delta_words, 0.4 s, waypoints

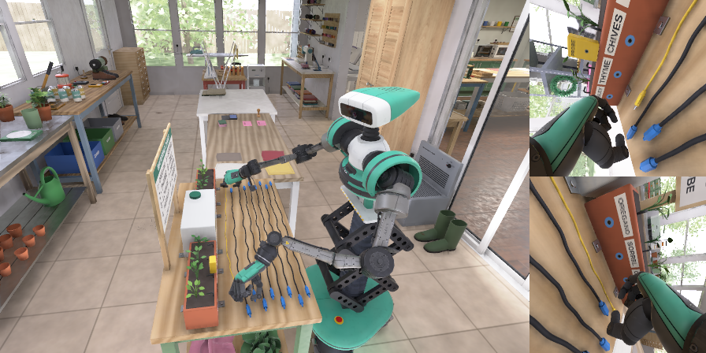R -163 828 1342, -16 80 57, -97 -4 -22, 12, tips 17 28 107, 18 66 107, 6 43 75, -10 40 66, -21 39 60. L -36 827 623, 9 80 -59, 97 5 22, 12, tips 17 -28 107, 18 -66 107, 6 -43 75, -10 -40 66, -21 -39 60. Base. Camera 864, 1 49 87, 100 -3 0

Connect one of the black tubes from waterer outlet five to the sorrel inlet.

R right 1 down 41 away 14 ccw 5 tipright 1 open 1t500500500i500500500m500500500r499500500l500500500 L right 2 down 39 near 9 open 1t500500500i500500500m500500500r500500499l500500500 B500500500
